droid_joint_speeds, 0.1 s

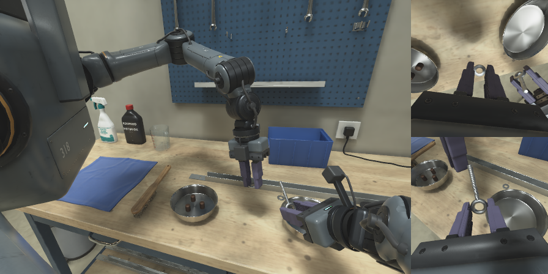R joints 87 52 -111 93 -22 40 -133, 517 -133 108, -3 86 -51, 99 9 10, 31. L joints 104 14 -109 99 -60 9 30, 472 -25 129, 6 -21 -97, 55 -81 21, 23. Torso joints 469. Base. Camera 232 -416 452, 26 89 -38, 95 -30 -5

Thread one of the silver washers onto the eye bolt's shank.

[0.01, 0.00, 0.00, -0.01, -0.01, 0.01, -0.01, 0.98, -0.03, 0.24, 0.26, 0.06, 0.32, -0.06, -0.11, 1.00, 0.000, 0.000, 0.000, 0.00]
